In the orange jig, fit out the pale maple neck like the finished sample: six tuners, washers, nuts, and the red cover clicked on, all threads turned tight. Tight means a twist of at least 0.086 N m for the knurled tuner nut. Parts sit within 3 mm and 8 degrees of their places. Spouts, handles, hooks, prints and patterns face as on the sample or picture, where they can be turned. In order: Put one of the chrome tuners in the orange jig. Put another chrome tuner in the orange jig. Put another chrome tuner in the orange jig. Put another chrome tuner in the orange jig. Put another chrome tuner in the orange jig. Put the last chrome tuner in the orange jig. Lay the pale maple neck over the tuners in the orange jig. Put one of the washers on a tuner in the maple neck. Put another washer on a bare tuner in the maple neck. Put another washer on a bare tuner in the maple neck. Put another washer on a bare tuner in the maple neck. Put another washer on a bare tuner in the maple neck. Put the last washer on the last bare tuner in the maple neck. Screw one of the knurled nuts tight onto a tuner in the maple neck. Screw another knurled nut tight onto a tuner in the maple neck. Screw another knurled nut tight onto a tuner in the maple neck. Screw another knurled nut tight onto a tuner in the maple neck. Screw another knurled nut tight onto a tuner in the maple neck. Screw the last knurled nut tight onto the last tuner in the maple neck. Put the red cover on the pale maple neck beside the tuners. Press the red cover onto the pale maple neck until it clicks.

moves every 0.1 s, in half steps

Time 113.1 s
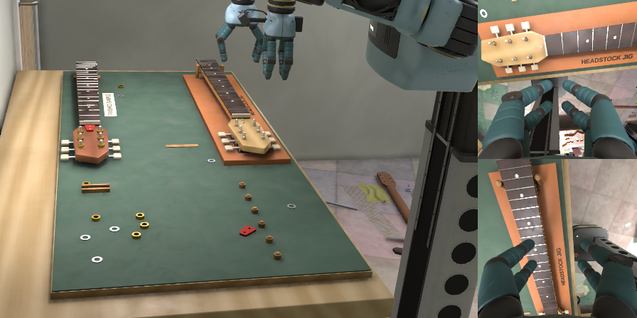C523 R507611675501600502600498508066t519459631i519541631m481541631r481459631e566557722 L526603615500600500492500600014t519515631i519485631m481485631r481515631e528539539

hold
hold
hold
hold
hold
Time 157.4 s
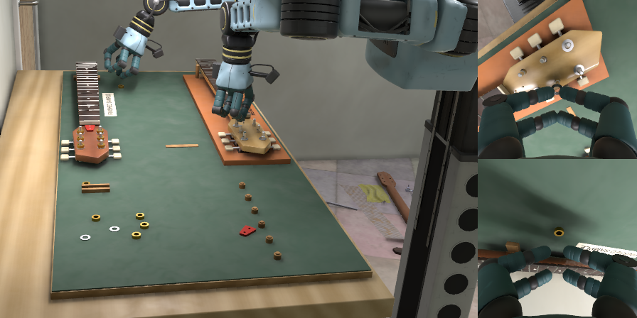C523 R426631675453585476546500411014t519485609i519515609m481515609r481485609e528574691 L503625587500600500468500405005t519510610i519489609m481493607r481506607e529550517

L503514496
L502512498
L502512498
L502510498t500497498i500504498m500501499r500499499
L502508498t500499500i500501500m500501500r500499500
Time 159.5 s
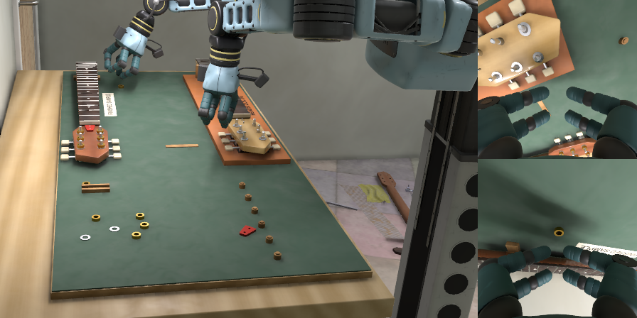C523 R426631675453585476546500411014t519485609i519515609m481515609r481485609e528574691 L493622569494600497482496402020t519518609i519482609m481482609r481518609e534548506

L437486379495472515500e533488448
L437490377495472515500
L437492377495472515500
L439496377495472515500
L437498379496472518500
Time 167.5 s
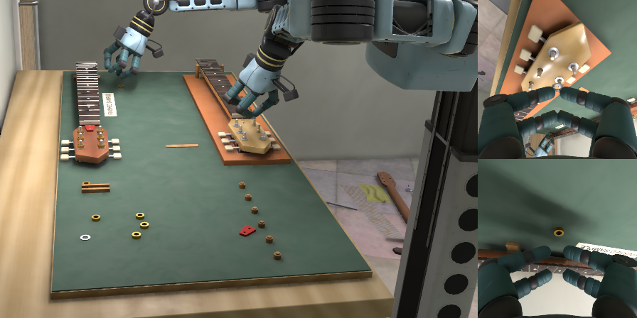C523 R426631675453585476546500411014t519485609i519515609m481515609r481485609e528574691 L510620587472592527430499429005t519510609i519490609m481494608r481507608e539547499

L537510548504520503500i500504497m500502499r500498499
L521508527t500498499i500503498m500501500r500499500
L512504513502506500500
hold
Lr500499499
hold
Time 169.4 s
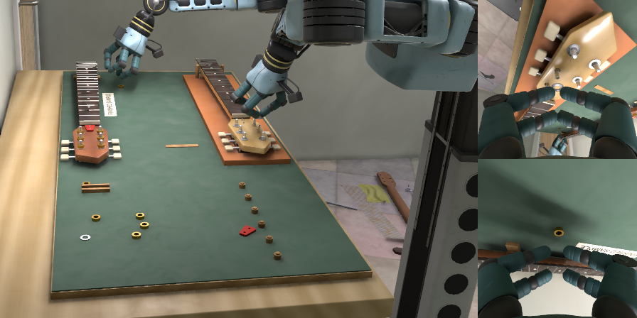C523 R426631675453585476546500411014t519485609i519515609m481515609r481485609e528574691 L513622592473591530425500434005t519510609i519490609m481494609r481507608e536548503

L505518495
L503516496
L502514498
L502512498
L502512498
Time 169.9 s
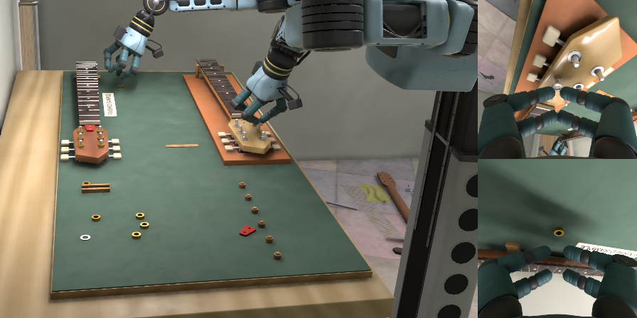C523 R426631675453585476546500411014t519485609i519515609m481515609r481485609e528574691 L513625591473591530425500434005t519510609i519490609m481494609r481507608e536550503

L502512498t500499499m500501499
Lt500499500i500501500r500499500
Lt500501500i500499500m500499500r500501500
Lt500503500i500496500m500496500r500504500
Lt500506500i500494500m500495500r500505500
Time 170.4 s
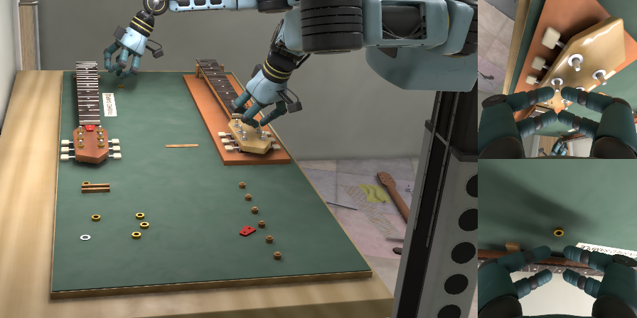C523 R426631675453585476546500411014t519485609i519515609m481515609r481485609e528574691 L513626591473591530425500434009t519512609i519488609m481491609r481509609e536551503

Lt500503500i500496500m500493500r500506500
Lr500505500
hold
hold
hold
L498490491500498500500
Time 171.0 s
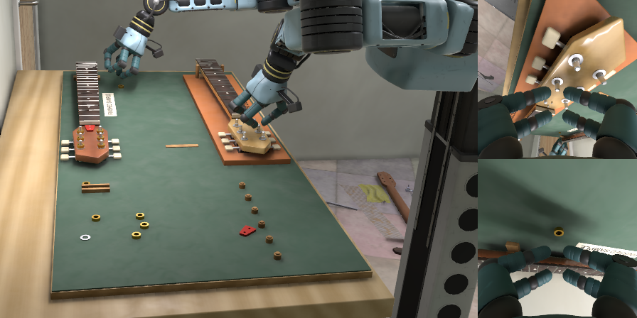C523 R426631675453585476546500411014t519485609i519515609m481515609r481485609e528574691 L513626591473591530425500434014t519515609i519485609m481485609r481515609e536551503

L491482482500494500500t500503500i500497500m500497500r500503500
L477476465498488500500
L466476446498482498500e522480472
L450476427496474497500
L441478410496468497500
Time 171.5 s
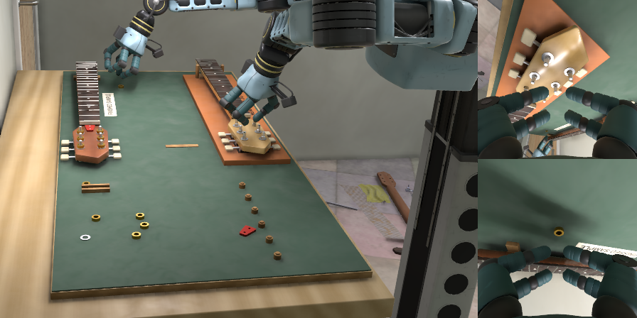C523 R426631675453585476546500411014t519485609i519515609m481515609r481485609e528574691 L507622582471592526433500425020t519518609i519482609m481483609r481518609e539548498

L433482399496464497500
L428484392496462497500
L427488387496462499500
L425490387496460499500e530494471
L425494387496460501500
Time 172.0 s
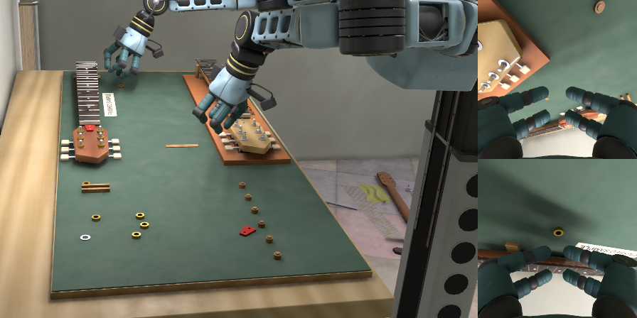C523 R426631675453585476546500411014t519485609i519515609m481515609r481485609e528574691 L491619559467593515456499410020t519518609i519482609m481482609r481518609e548547488

L425494387496460501500
L427496387495460503500
L427498387497460504500
L427500385497460505500
L427502387497460505500
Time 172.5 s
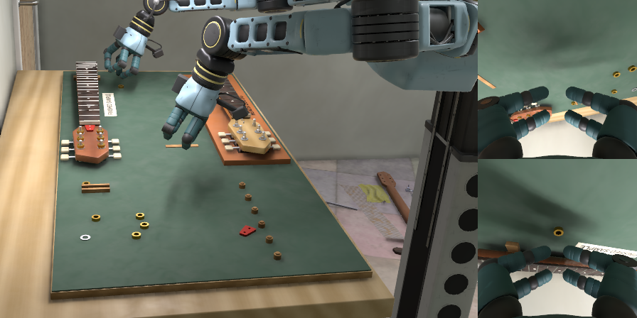C523 R426631675453585476546500411014t519485609i519515609m481515609r481485609e528574691 L475619535463593503483497401020t519518609i519482609m481482609r481518609e552548485

L427504387496460507500e495504503
L427506387498460508500
L427508385498460510500
L429510386498460510500
L429514388498460510500
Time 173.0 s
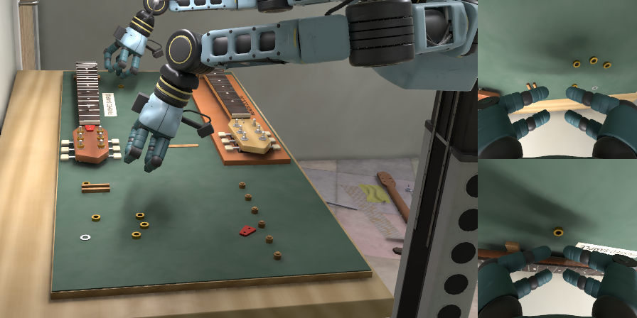C523 R426631675453585476546500411014t519485609i519515609m481515609r481485609e528574691 L459620510459591491512496401020t519518609i519482609m481482609r481518609e551550486

L429516390500462512500
L430522390499462514500
L434526393499464514500
L440532404499466514500
L447534418500472512500
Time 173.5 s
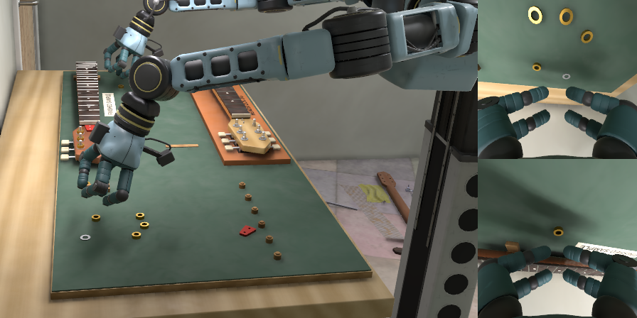C523 R426631675453585476546500411014t519485609i519515609m481515609r481485609e528574691 L445626488456588481538499408020t519518609i519482609m481482609r481518609e544556491

L461538441500478510500
L475538460498486508500
L489528482
hold
hold
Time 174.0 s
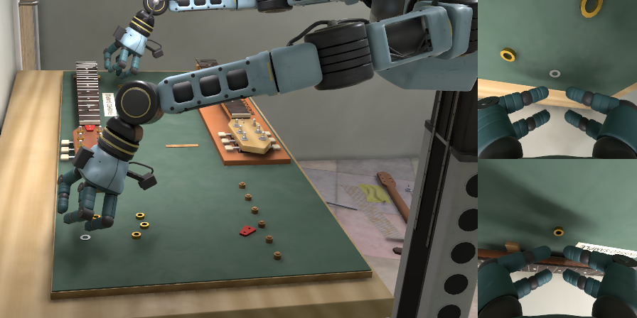C523 R425631675453585476546500411014t519485609i519515609m481515609r481485609e528574691 L440632480454586477546500411020t519518609i519482609m481482609r481518609e540562497

L502500502
hold
hold
hold
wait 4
L505496503
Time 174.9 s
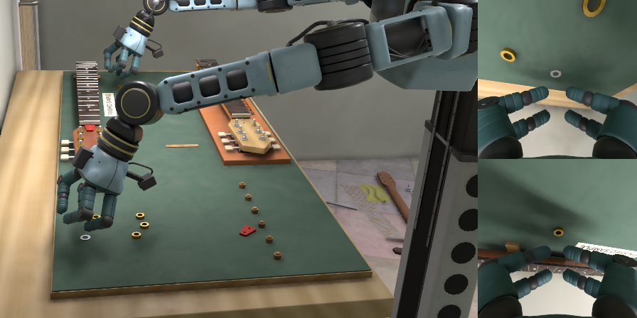C523 R426631675453585476546500411014t519485609i519515609m481515609r481485609e528574691 L440632481454586476545500411020t519518609i519482609m481482609r481518609e539563498

hold
hold
hold
hold
L500508502
L498520502
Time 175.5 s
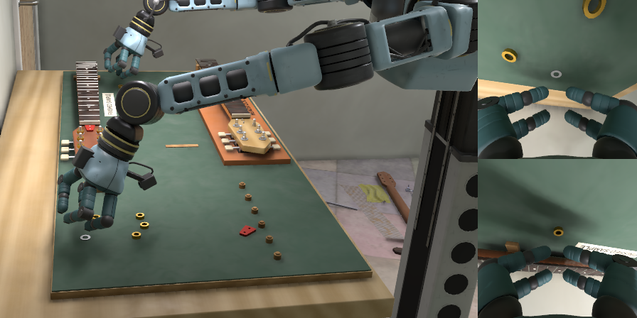C523 R426631675453585476546500411014t519485609i519515609m481515609r481485609e528574691 L440632481454586476545500411020t519518609i519482609m481482609r481518609e539562498

L499528504
L502530502
L502524500
L504518501
hold
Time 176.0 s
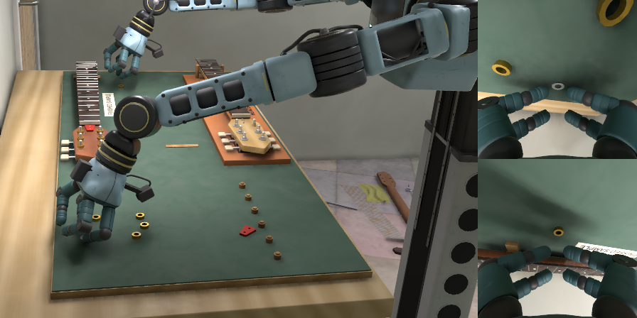C523 R426631675453585476546500411014t519485609i519515609m481515609r481485609e528574691 L439638481454586477545500411020t519518609i519482609m481482609r481518609e538566501

L504504501
hold
Lt500495500i500505500m500505500r500495500
hold
Lt500495500m500505500r500495500
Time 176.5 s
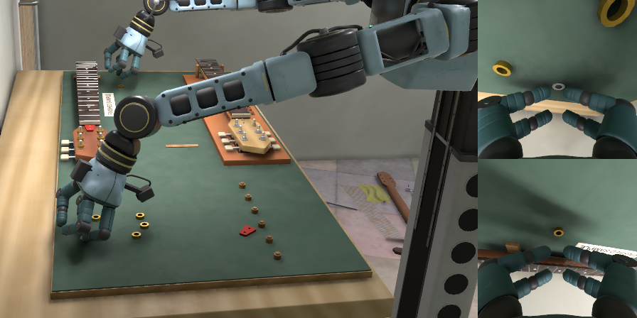C523 R426631675453585476546500411014t519485609i519515609m481515609r481485609e528574691 L439638481454586477545500411013t519514609i519485609m481486609r481514609e538566502

L504504499500500500500t500495500i500505500m500505500r500495500
Lt500495500i500505500m500505500r500495500
Lt500495500m500505500r500495500
Lt500495500i500505500m500505500r500495500
Lt500501500i500500501m500505500r500495500
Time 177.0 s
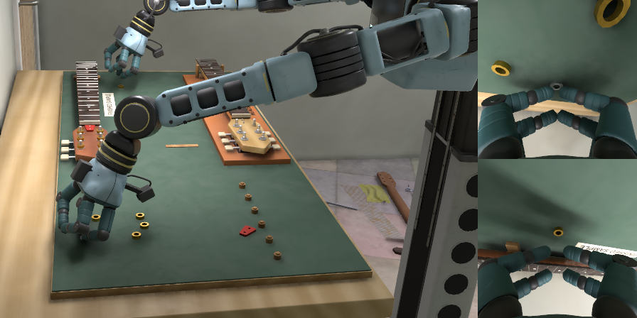C523 R426631675453585476546500411014t519485609i519515609m481515609r481485609e528574691 L440638481454586477546500411005t519509610i519488610m481493609r481507609e537567502

Lt500499499i500502499m500501499r500499499
Lt500497497i500504496m500502497r500498497
Lt500497498i500504497
L504502501i500504498
Lt500497499
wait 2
L505492505
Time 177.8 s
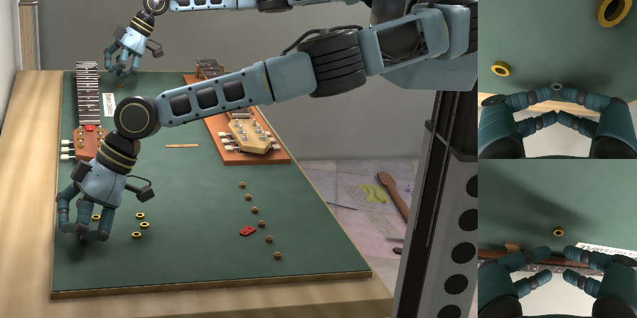C523 R426631675453585476546500411014t519485609i519515609m481515609r481485609e528574691 L439638481454586477545500411005t519509609i519488609m481494608r481507608e538567501

L508482510500502500500
L516466524500506498500
L527454538501512496500t500498499i500504498m500501500r500499500
L541450561501520494500i500503498e527450457
L551452580502526492500
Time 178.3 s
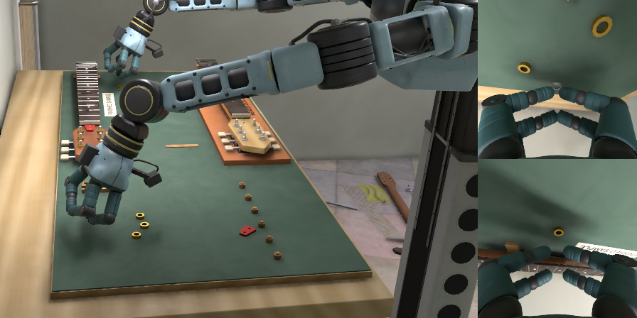C523 R425631675453585476546500411014t519485609i519515609m481515609r481485609e528574691 L442632487454587479540499408005t519509609i519488609m481493608r481507608e541560495

L560458596502530492500
L564462607502534490500i500504498
L569466612502536490500i500504497r500498498
L571470614502536490500t500497498i500505497m500502498
L572476617502538492500m500503498r500497498
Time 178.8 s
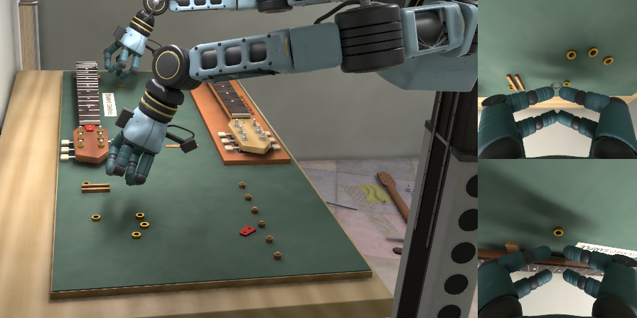C523 R426631675453585476546500411014t519485609i519515609m481515609r481485609e528574691 L455624509456589490518498402005t519509609i519488609m481493608r481507608e548552487

L570478616503538495500e512482490
L572482617503538495500e507482495
L572484617503538495500e502484500
L572488617503538495500e497490504
L572488617503538496500e495492505
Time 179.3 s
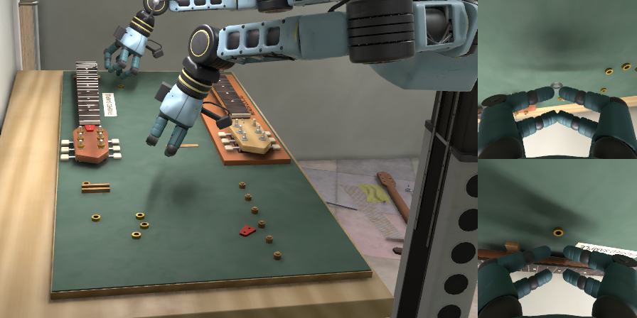C523 R426631675453585476546500411014t519485609i519515609m481515609r481485609e528574691 L470620533458591503491499400005t519509609i519488609m481494608r481506608e551549486

L572490617504538499500e490492510
L574490617504538499500
L574492617504540501500
L574494617504540501500
L575496615504538503500
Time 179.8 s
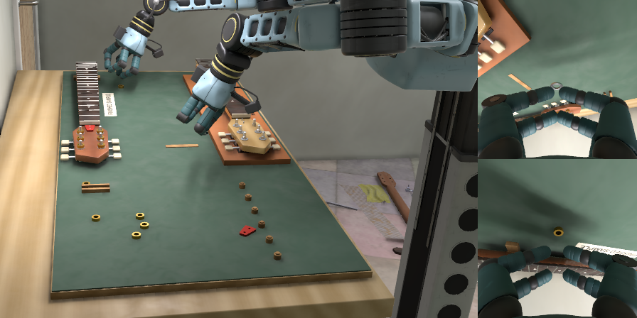C523 R426631675453585476546500411014t519485609i519515609m481515609r481485609e528574691 L484619558460590516464501407005t519509609i519488609m481494608r481506608e548548488

L575496615505538503500e469496534
L575498615505538505500
L575500613505538505500m500502499r500498499
L573502613505536507500
L572502608505536507500e461504551
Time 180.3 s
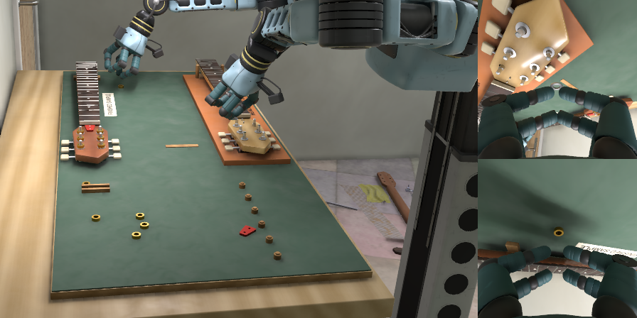C523 R426631675453585476546500411014t519485609i519515609m481515609r481485609e528574691 L499618582463589528441501419005t519509609i519488609m481494608r481506608e541547497

L566504597505532507500i500504497e463506554
L557506583505528507500e468506547
L544508564505520505500i500505497
L534510546504516503500
L522506525t500498499i500503498m500501500r500499500
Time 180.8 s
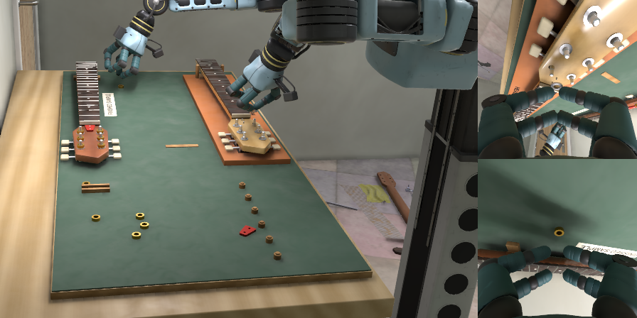C523 R426631675453585476546500411014t519485609i519515609m481515609r481485609e528574691 L510620600465586537427500432005t519509609i519488609m481494608r481507608e534549507

hold
hold
L502500498m500501499r500499499
hold
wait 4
L501500496
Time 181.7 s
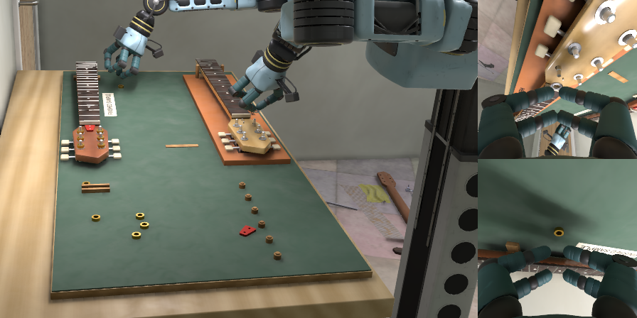C523 R426631675453585476546500411014t519485609i519515609m481515609r481485609e528574691 L511620601466586538426500433005t519509609i519488609m481493608r481507608e533550507

hold
hold
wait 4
L503506496
L501512496
L501516496
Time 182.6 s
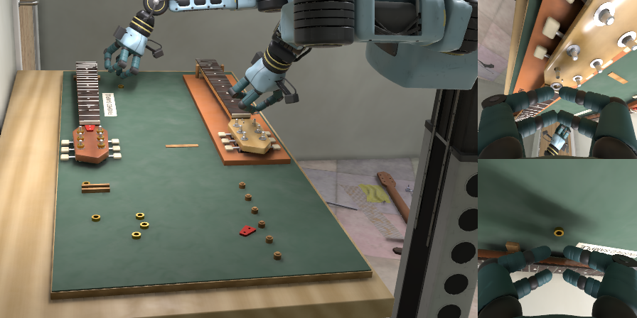C523 R426631675453585476546500411014t519485609i519515609m481515609r481485609e528574691 L511621601466586538426500433005t519509609i519488609m481493608r481507608e533550507

L501516496502500502500
L502514498
L502512498
L502510498500500500500
L502510498i500502499
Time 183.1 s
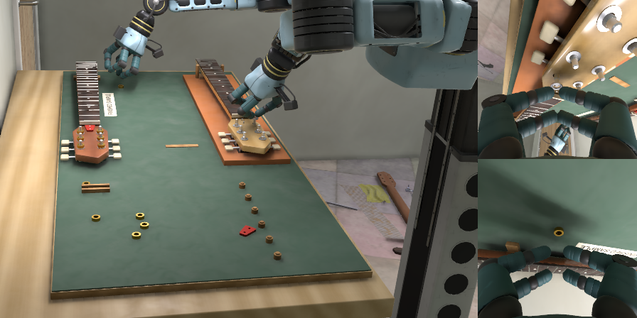C523 R426631675453585476546500411014t519485609i519515609m481515609r481485609e528574691 L511624601465586539426500433005t519509609i519488609m481493608r481507608e533553507

Lt500499500i500501500m500501500r500499500
L502504498t500501500i500499500m500499500r500501500
Lt500504500i500497500m500496500r500504500
Lt500506500i500494500m500494500r500506500
Li500497500m500493500r500506500
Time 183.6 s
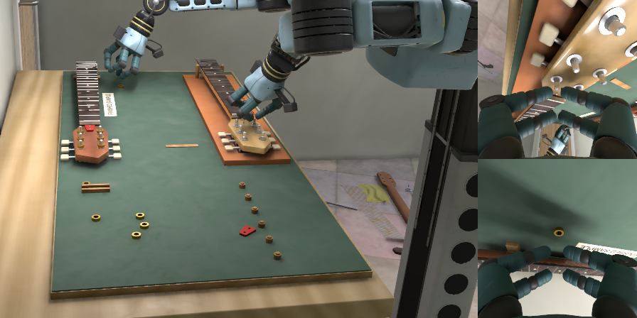C523 R426631675453585476546500411014t519485609i519515609m481515609r481485609e528574691 L511625601466586538426500433011t519513609i519486610m481490609r481510609e533553507

Lr500505500
hold
hold
hold
R505506497500502500500t500499500i500502500m500502500r500498500 L498490489500498500500
R505516495 L490482480500494498500
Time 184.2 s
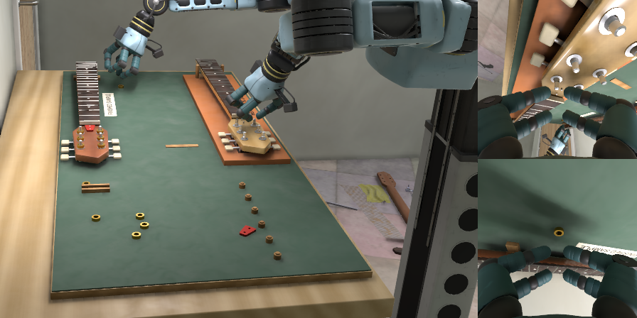C523 R426631675453585476546500411014t519485609i519515609m481515609r481485609e528574691 L511625600466586538426500433015t519515610i519484610m481485609r481515609e533553507

R506526493 L475478460499486496500e515476477
R505528495 L463478441497480493500
R505524497 L447478420496472491500
R504516499t500505500i500495500m500495500r500505500 L436480405496466491500
L428482394496462491500e534486452
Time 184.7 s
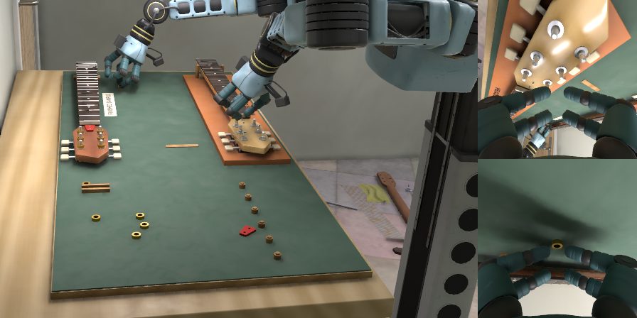C523 R426637675453585476545500411015t519485609i519516609m481516609r481484609e528577690 L502621588465588532437502423015t519515610i519484610m481485609r481515609e538549499

Rt500505500i500495500m500495500r500505500 L425486387496460491500e533488458
R502498498t500505500i500495500m500495500r500505500 L426488383496460491500e532490462
R502498498500500498500t500505500i500495500m500495500r500505500 L426492383495458493500e529496467
Rt500499500i500500499m500495500r500505500 L426492383495458493500e526500471
Ri500501499m500495500r500505500 L424494383497458495500e520498480
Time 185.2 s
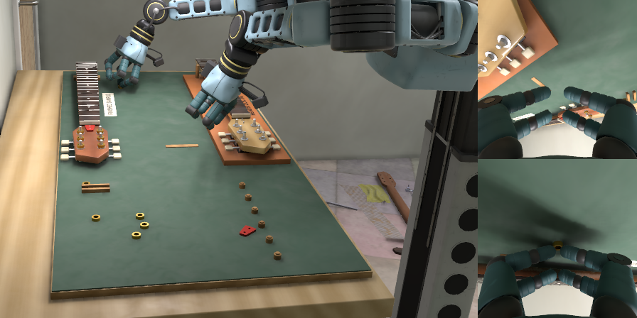C523 R426637675453585476545500411004t519491610i519511610m481508609r481492609e528576689 L486619564463591519462503408015t519515610i519484610m481485609r481515609e545547491

Rt500502499i500498499m500500499r500500499 L424494383496456497500
Rt500504499i500495498m500498498r500502498 L424494383496456499500
Rt500504498m500498497r500502497 L426494383496456499500
Rt500504498i500494497m500497498r500503498 L426496383496456499500
Rt500504497i500493496m500497498r500503498 L426498381496456501500
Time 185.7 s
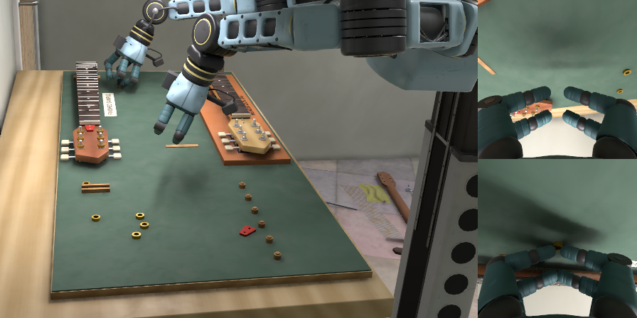C523 R426637674453585476545500411004t519491609i519511609m481507608r481493608e527576689 L470618539462592505492502400015t519515610i519484610m481485609r481515609e548548488

Ri500493495m500496497r500504497 L428498383495458503500
Rt500505496i500492495 L428500383495458505500
L428500383497458505500e478510520
L428502383496456507500e474510525
L431502388496458507500e471514531
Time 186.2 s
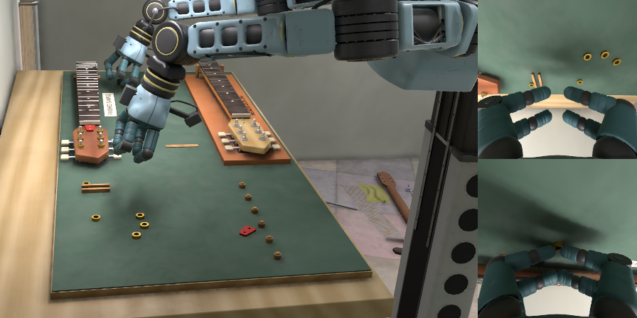C523 R426637674453585476545500411004t519491609i519511609m481506607r481494607e527576689 L454618513461592491523501403015t519515610i519484610m481485609r481515609e546550490

L439504400496462509500e467518534
L448504416496468507500
L462508437496476507500
L472508456497484505500
L485506474
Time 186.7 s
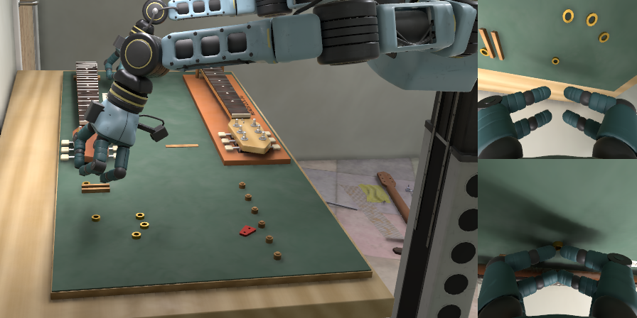C523 R426637674453585476545500411004t519491609i519511609m481506607r481494607e528576689 L443619496460590481544501410015t519515610i519484610m481485609r481515609e540553496

hold
L500500498500498502500
hold
hold
hold
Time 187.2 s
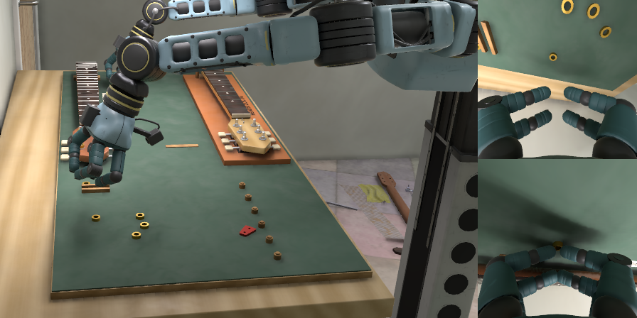C523 R426637674453585476545500411004t519491609i519511609m481506607r481494607e528576689 L442620495459589480545501411015t519515610i519484610m481485609r481515609e540554497

hold
hold
hold
L504498501
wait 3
R505490497502496502500
R510478492505490503500
R518466481515478507500
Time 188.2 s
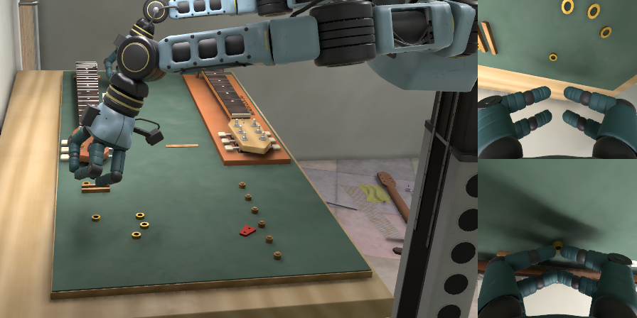C523 R426635674453585476548502412004t519491609i519511610m481506607r481494607e528576690 L442620495459589480545501411015t519515610i519484610m481485609r481515609e540554497

R528460471524464511500 L504498501
R541460457534446515500
R549462449541432519500
R557468442549422520500
R559474441553418521500
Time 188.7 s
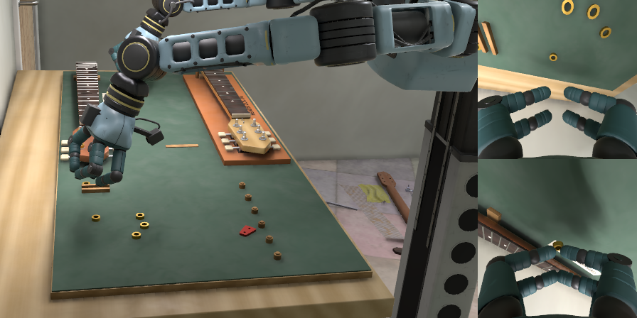C523 R435628664452585480577530444004t519491609i519511610m481506607r481494607e534573699 L442620495459589480545501411015t519515610i519484610m481485609r481515609e540554497

R563480441555414519500
R563482441556414517500
R563486443556412517500t500504498i500491494e511480517
R564490446554414515500
R563492452554414515500
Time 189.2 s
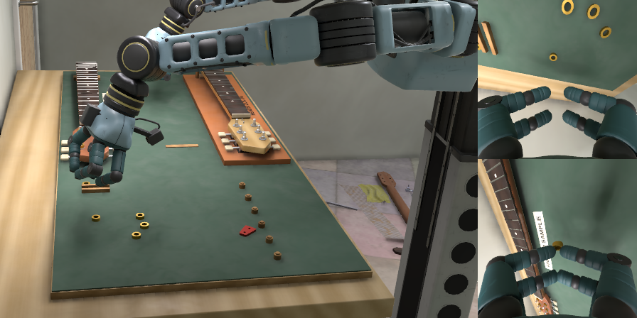C523 R448625653451586485585551514004t519490610i519511610m481506607r481494607e537569704 L442620495459589480545501411015t519515610i519484610m481485609r481515609e540554497

R563494452554414513500
R560494455556412513500
R558494457556412513500
R557496459555414511500
R557496461555414511500
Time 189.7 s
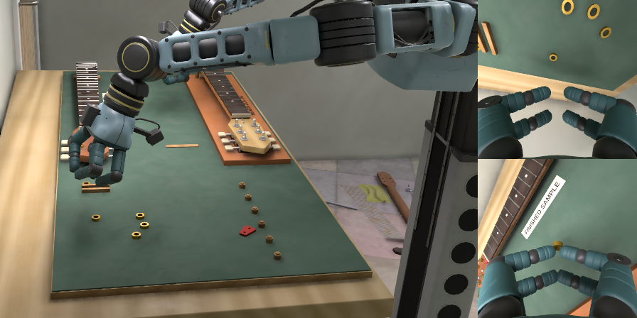C523 R460624644451586489550538578004t519490610i519511610m481506607r481494607e538567706 L442620495459589480545501411015t519515610i519484610m481485609r481515609e540554497

R555496462555414509500
R554496464555414509500
R550494463556414507500e486480491
R548494465556414507500e484480489
R546492464558414508500
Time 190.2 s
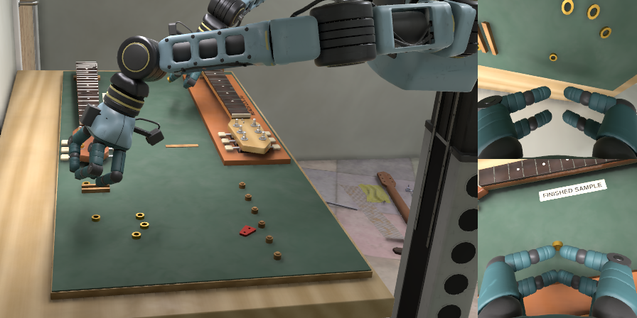C523 R470623636450587494489501599004t519490610i519511610m481506607r481494607e537564705 L442620495459589480545501411015t519515610i519484610m481485609r481515609e540554497

R544492464558414506500
R542492464556414505500
R541492461556414503500
R541490461557414501500
R539490459557414501500
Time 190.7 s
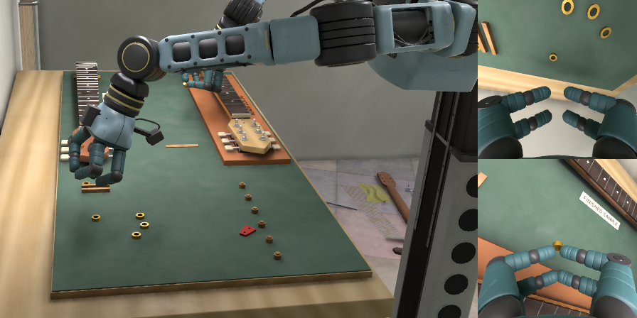C523 R479621628450586499435463567004t519490610i519511610m481506607r481494607e532561701 L442620495459589480545501411015t519515610i519484610m481485609r481515609e540554497

R537490459557414499500
R535490456557414499500
R534488454557414499500
R537490450558414497500e464466444 Le497502504
R535490448558414497500
